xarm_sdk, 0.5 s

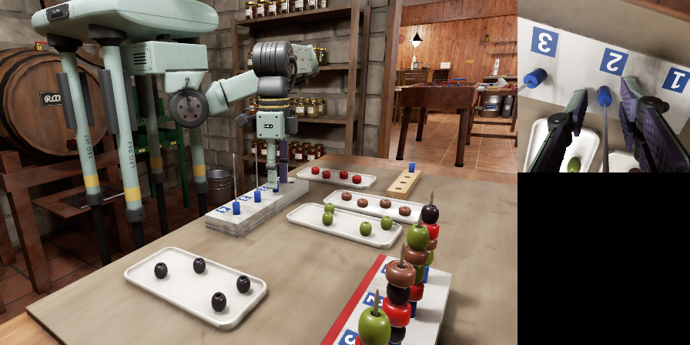R 580 -89 72, 0 0 -100, -27 96 0, 32. Base. Camera 942 -661 291, -55 78 -29, 82 57 -3
arm.set_servo_cartesian([580.1, -89.1, 72.3, 180.0, 0.0, -164.1])
arm.set_gripper_position(227)
base.move(0.0, 0.0, 0.0)

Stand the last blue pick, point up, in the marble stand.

arm.set_servo_cartesian([580.2, -89.3, 126.3, 180.0, 0.0, -162.9])
